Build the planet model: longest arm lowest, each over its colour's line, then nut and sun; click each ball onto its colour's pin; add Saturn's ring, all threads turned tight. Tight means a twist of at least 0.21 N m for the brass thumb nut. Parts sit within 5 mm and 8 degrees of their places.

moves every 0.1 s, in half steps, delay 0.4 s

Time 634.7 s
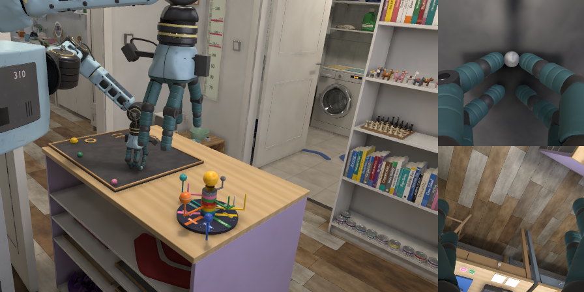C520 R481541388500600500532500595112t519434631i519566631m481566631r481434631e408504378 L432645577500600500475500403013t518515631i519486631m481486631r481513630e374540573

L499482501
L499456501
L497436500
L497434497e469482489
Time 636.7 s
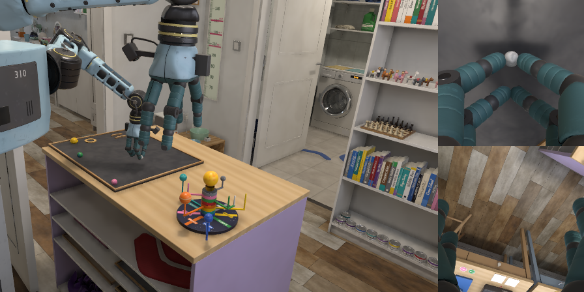C520 R481541389500600500532500595112t519434631i519566631m481566631r481434631e408504377 L432633577500600500475500403009t518513631i519487631m481493629r481507628e372531571

hold
hold
hold
hold
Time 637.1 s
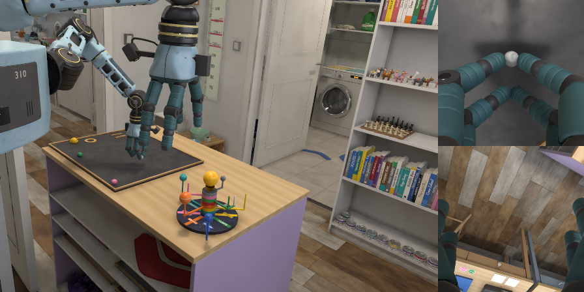C520 R481541389500600500532500595112t519434631i519566631m481566631r481434631e408504377 L432633577500600500475500403009t518513631i519487631m481493629r481507628e380522571

L531480466500482500500
L563462433500462500500
L585450410500450500500
L588448404500448500500
L588448404500448500500
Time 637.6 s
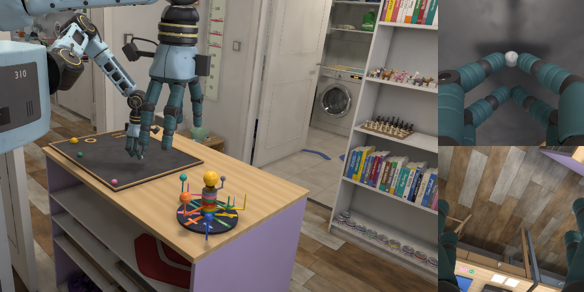C520 R481541389500600500532500595112t519434631i519566631m481566631r481434631e408504377 L432633577500600500475500403009t518513631i519487631m481493629r481507628e382520570

L587448406500448500500e550538512
L588448407500446500500e560546511
L589448406500446497500
L589450406500446497500
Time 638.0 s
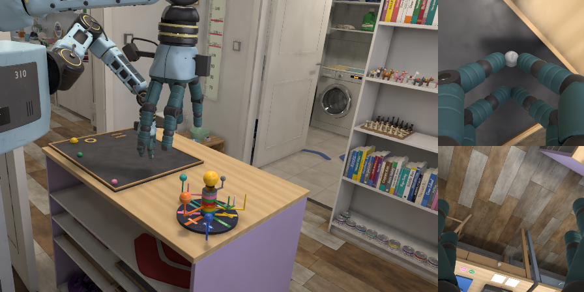C520 R482541389500600500532500595112t519434631i519566631m481566631r481434631e408504377 L448624561500600500505500400009t518513631i519487631m481493629r481507628e390522571

L589450403500446497500
L589454403500446500500
L589456403500446500500
L591460401499446499500
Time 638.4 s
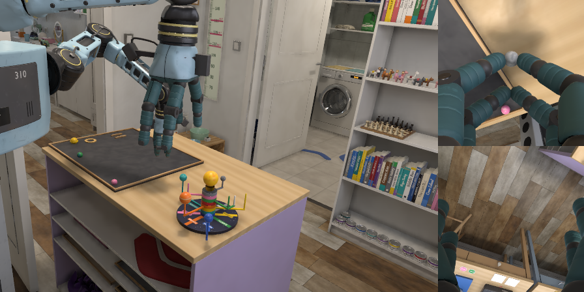C520 R481541389500600500532500595112t519434631i519566631m481566631r481434631e408504377 L464615544500600500538500407009t518513631i519487631m481493629r481507628e402530573

L591462401500444497500
L592468400500444497500e611564424
L594474399501444499500e608550410
L594484399501444499500
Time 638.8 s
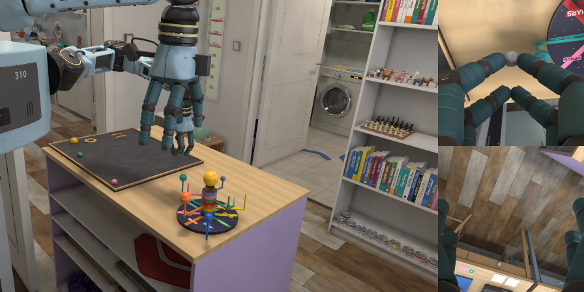C520 R482541389500600500532500595112t519434631i519566631m481566631r481434631e407504377 L481607527499600500566501425009t518513631i519487631m481493629r481507628e421544568

L594494399501444499500
L592512400501444496500
L589530403501446496500
L580558413501452496500
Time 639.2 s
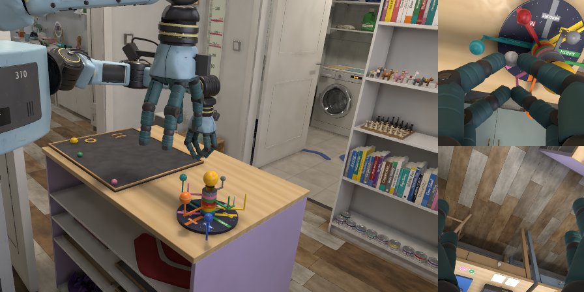C520 R482541389500600500532500595112t519434631i519566631m481566631r481434631e407503377 L498601509499600500588501453009t518513631i519487631m481493629r481507628e440554553

L568576427501460496500
L542562454501474496500
hold
hold
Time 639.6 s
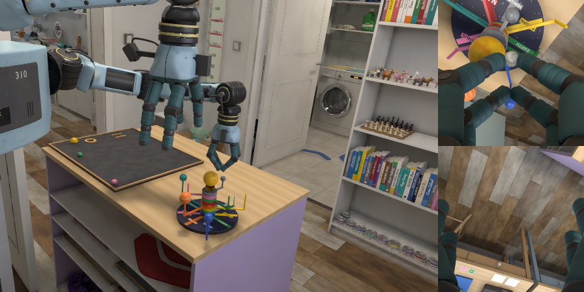C520 R482541389500600500532500595112t519434631i519566631m481566631r481434631e407503377 L517606488498600500599502489009t518513631i519487631m481493629r481507628e453558530

hold
hold
hold
hold
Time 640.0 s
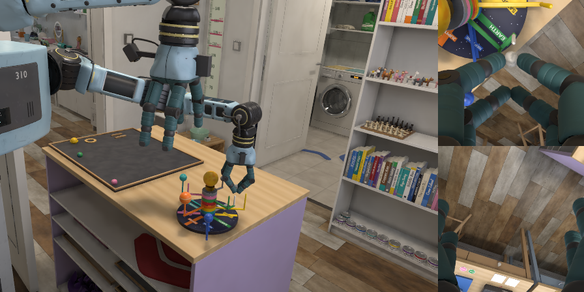C520 R482541388500600500532500595112t519434631i519566631m481566631r481434631e407503377 L523614482499600500600501501009t518513631i519487631m481493629r481507628e456560521

L500520503
L500538506
L499546504
L497538503
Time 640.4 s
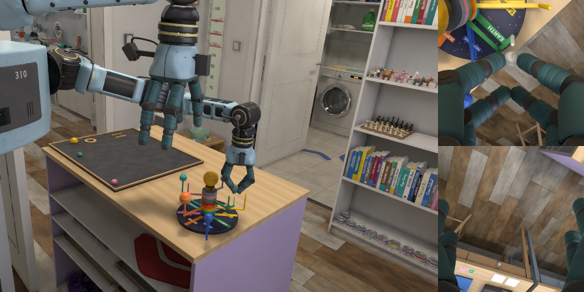C520 R482541389500600500532500595112t519434631i519566631m481566631r481434631e407503377 L523614483500600500600500501009t518513631i519487631m481493629r481507628e456560521

L497522500
L497508500
hold
hold
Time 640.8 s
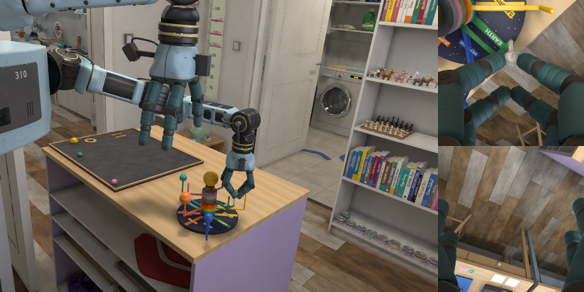C520 R482541389500600500532500595112t519434631i519566631m481566631r481434631e407503377 L523620483500600500600500501009t518513631i519487631m481493629r481507628e455562520

Lt500498499i500504499r500499500
Lt500499500i500501500m500501500r500501500
Lt500502500i500498500m500498500r500502500
Lt500503500i500497500m500496500r500503500
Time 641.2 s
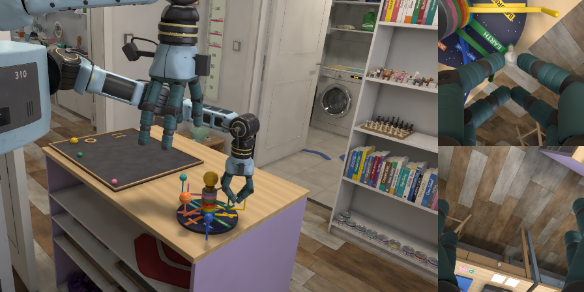C520 R481541389500600500532500595112t519434631i519566631m481566631r481434631e407503377 L523622484500600500600500501009t518513631i519487631m481493629r481507628e455563520

Lm500497500
hold
Lm500497501r500503501
Lm500496501r500504501
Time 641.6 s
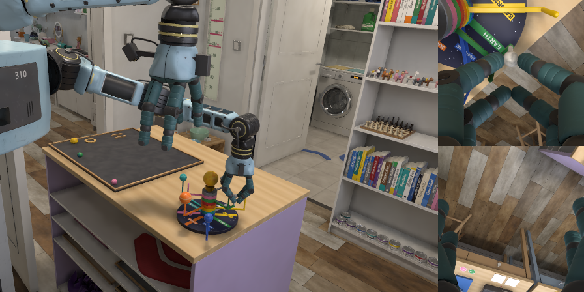C520 R482541389500600500532500595112t519434631i519566631m481566631r481434631e407503377 L523622484500600500600500501013t518514631i519485631m481492629r481509629e455563520

L497490500m500495502r500505502
L497480500m500496501
L497474500t500495500i500505500m500502501r500498501
L497480500
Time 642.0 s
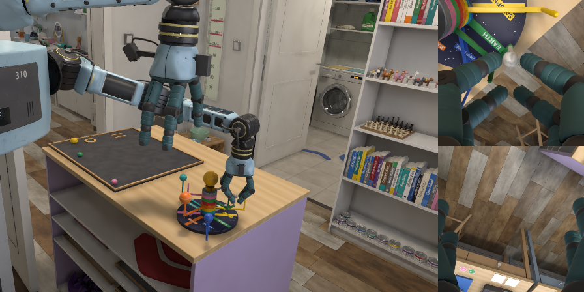C520 R482541389500600500532500595112t519434631i519566631m481566631r481434631e407503377 L523622484500600500600500501016t518516631i519484631m481488630r481512629e455563520

L496488499i500505500r500496500
Lt500495500i500505500m500504500r500496500
Lt500495500i500505500m500505500r500496500
L497498500i500505500r500496500
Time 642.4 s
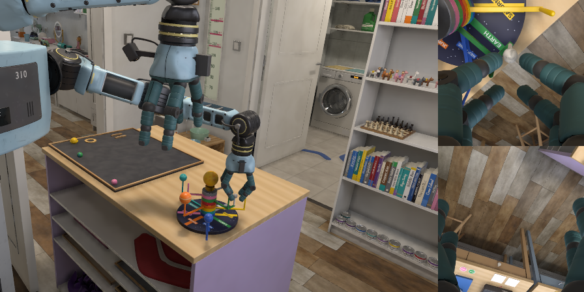C520 R482541389500600500532500595112t519434631i519566631m481566631r481434631e407503377 L523619484500600500600500501010t518513631i519487631m481487631r481513631e455562521

Lt500496500i500505500m500505500r500496500
Lt500497500i500504500m500504500r500496500
Lt500497498i500506497m500505498r500496498
Lt500496498i500507497m500506498r500495498
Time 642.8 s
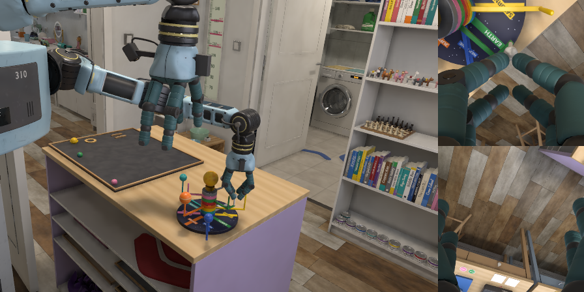C520 R482541389500600500532500595112t519434631i519566631m481566631r481434631e407503377 L523619484500600500600500501000t518507631i519492631m481492631r481508631e455561521

Lt500496498r500495498
Lm500505498r500495498
L494498500
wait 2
Li500505498
Lt500497499
hold
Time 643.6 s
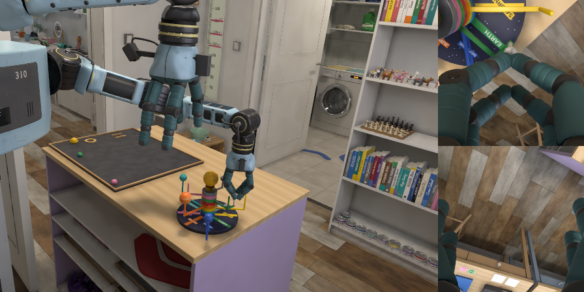C520 R482541389500600500532500595112t519434631i519566631m481566631r481434631e407503377 L523619484500600500600500501000t518506631i519494631m481494631r481507631e455562521

L497500500
L497508500
L496518499
L496526499m500504498
L497528500t500491496i500514493m500514493r500486493
L497528500t500494497i500509496m500508496r500492496
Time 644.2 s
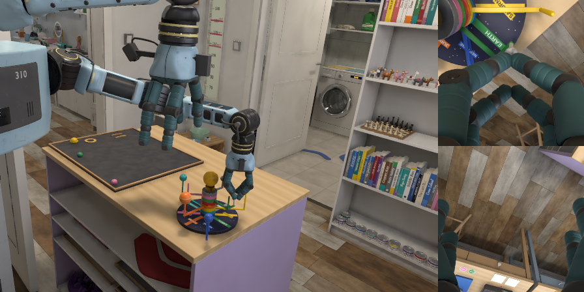C520 R482541389500600500532500595112t519434631i519566631m481566631r481434631e407503377 L523619484500600500600500501000t518506631i519494631m481494631r481507631e455562521

hold
Lt500493498
hold
hold
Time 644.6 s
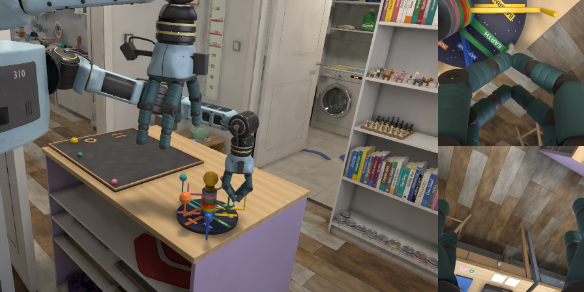C520 R480541388500600500532500595112t519434631i519566631m481566631r481434631e407503377 L523621484501600501600499500000t518507631i519494630m481495631r481506631e455562520

L497506500r500492497
L497492500
L497488500t500497499i500505498m500503498r500496498
Lt500505500i500497500m500495500r500504500
Lt500511500i500491500m500490500r500509500
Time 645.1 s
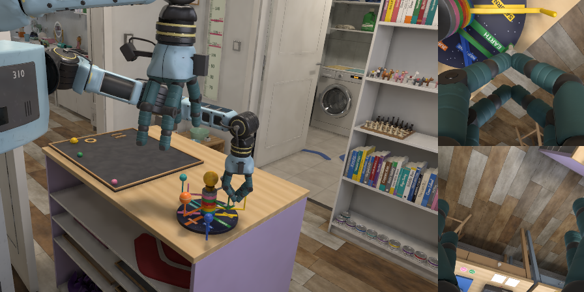C520 R481541388500600500532500595112t519434631i519566631m481566631r481434631e408504378 L523621484501600502600499500000t518506631i519493630m481495631r481506631e456562519

Li500491500m500490500r500510500
hold
hold
hold
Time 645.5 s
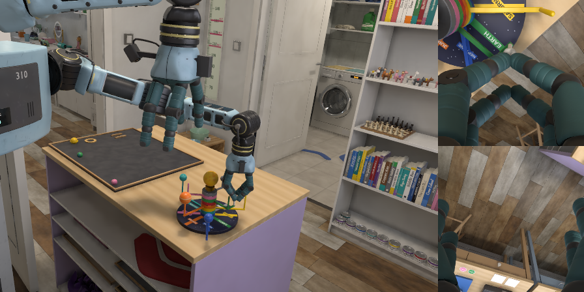C520 R482541389500600500532500595112t519434631i519566631m481566631r481434631e407503377 L523620484500600500600500501000t518508631i519492631m481492631r481508631e455562521

L497500500i500499500
L497506500
L497514500
L496518499
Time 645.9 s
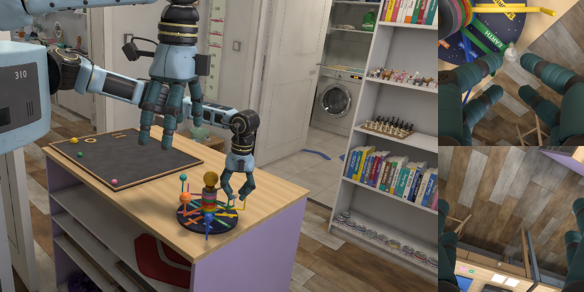C520 R482541389500600500532500595112t519434631i519566631m481566631r481434631e407503377 L523620484500600500600500501016t518516631i519484631m481484631r481516631e455562521

L496518499
hold
L497504500
hold
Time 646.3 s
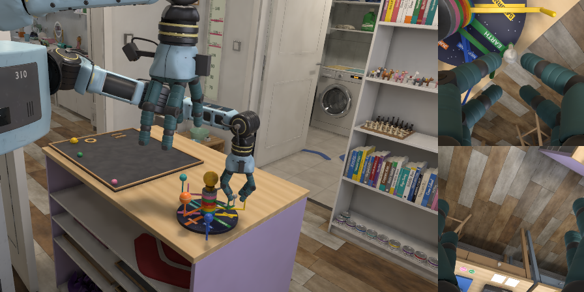C520 R482541389500600500532500595112t519434631i519566631m481566631r481434631e407503377 L523621484500600500600500501017t518516631i519484631m481483631r481517631e455563520

Lt500496500i500505500m500504500r500496500
hold
Lt500496500m500504500
Lt500499500i500502499m500501500r500499500
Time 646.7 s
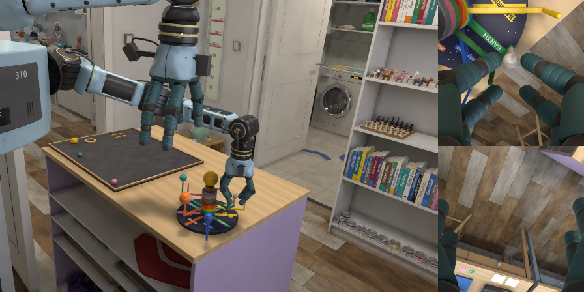C520 R482541389500600500532500595112t519434631i519566631m481566631r481434631e407503377 L523623484500600500600500501015t518516631i519484631m481484631r481516631e455563520

Lt500497498i500507497m500505498r500495498
Lt500493497i500512495m500509496r500491496
Lt500492496i500513494m500511495r500490495
L497496500i500514495r500492497
L497494500t500492497m500505498
L496492499t500493498i500513495
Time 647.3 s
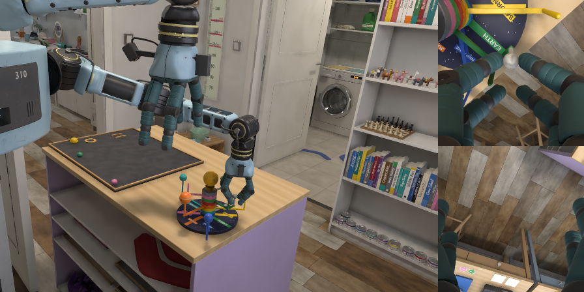C520 R482541389500600500532500595112t519434631i519566631m481566631r481434631e407503377 L523623484500600500600500501011t518513631i519486631m481489630r481512630e455563520

hold
hold
hold
Lt500494498i500510496m500504499r500497499
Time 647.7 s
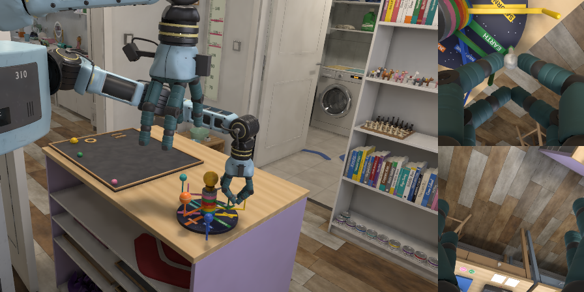C520 R482541389500600500532500595112t519434631i519566631m481566631r481434631e407503377 L523623484500600500600500501010t518513630i519487631m481494628r481506628e455563520

Lt500498500i500503499m500501500r500499500
Lt500501500i500499500m500499500r500501500
Lt500503500i500497500m500497500r500503500
Lt500504500i500496500m500496500r500504500
Lt500503500
Lm500495501r500505501
Lt500501500m500494502r500506502
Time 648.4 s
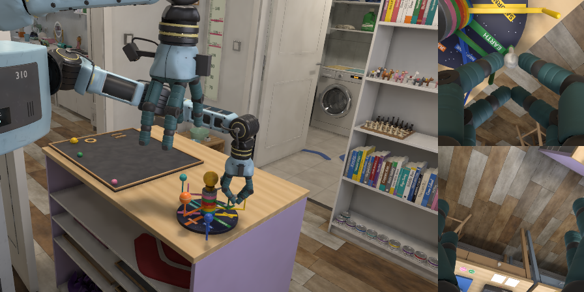C520 R482541389500600500532500595112t519434631i519566631m481566631r481434631e407503377 L523623484500600500600500501012t518514631i519486631m481493629r481507628e455563521

L497492500t500501500i500499500m500494502r500506502
L497458500m500495502r500505502
L497418500
L497390500m500498501r500502501
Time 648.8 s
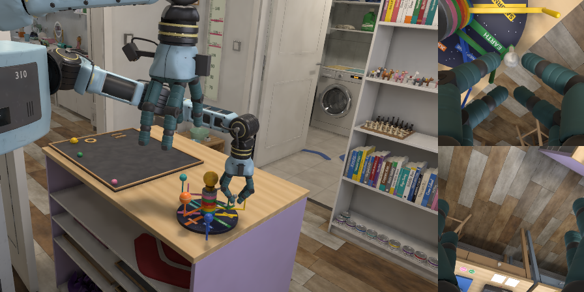C520 R482541389500600500532500595112t519434631i519566631m481566631r481434631e407503377 L523623484500600500600500501019t518518631i519482631m481487629r481513629e455563520

L496388499m500498500
L496422499r500501500
hold
hold
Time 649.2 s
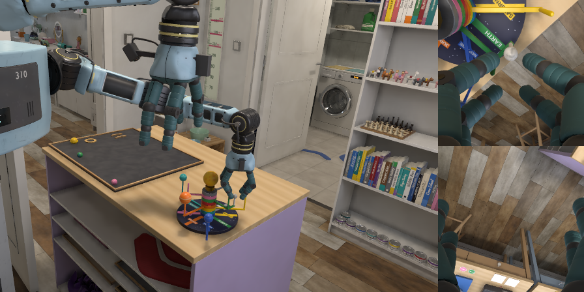C520 R482541389500600500532500595112t519434631i519566631m481566631r481434631e407503377 L523614484500600500600500501020t518518631i519482631m481483631r481517631e456559522

hold
L497498500
B499500500
B493504500
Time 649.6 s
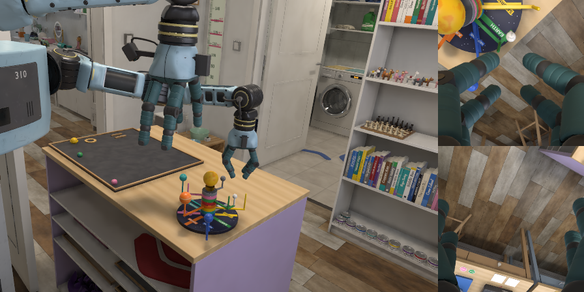C520 R481541389500600500532500595112t519434631i519566631m481566631r481434631e407503377 L523601484500600500600500501020t518518631i519482631m481481631r481518631e457555522

B481510500
B468516500
B457520500
B450524499
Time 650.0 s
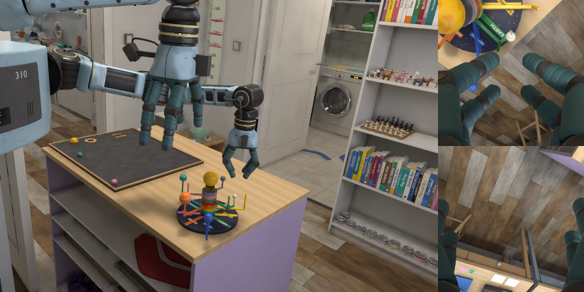C520 R481541389500600500532500595112t519434631i519566631m481566631r481434631e406503378 L523601484500600500600500501020t518518631i519482631m481481631r481518631e456555523

B447526499
B449525500
B455522500
B464518500
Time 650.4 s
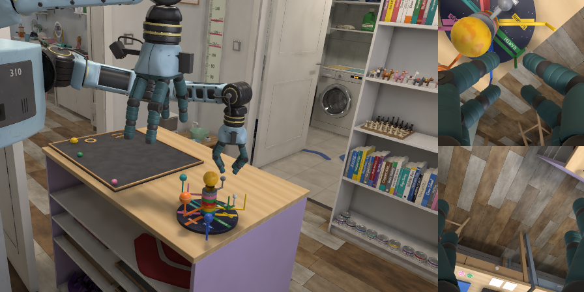C520 R469541401500600500532500595112t519434631i519566631m481566631r481434631e392503391 L511601496500600500600500501020t518518631i519482631m481481631r481518631e442555538

B475512500
B489506500
hold
hold
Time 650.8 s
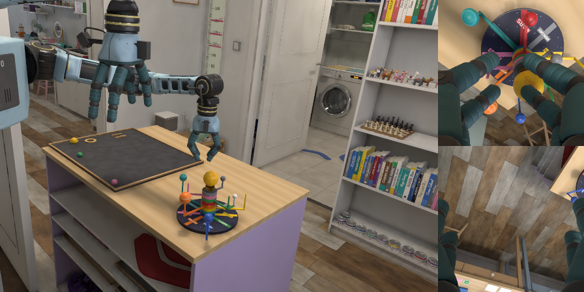C520 R452541418500600500532500595112t519434631i519566631m481566631r481434631e377504407 L494601513500600500600500500020t518518631i519482631m481481631r481518631e427555552

L500500497
hold
hold
hold
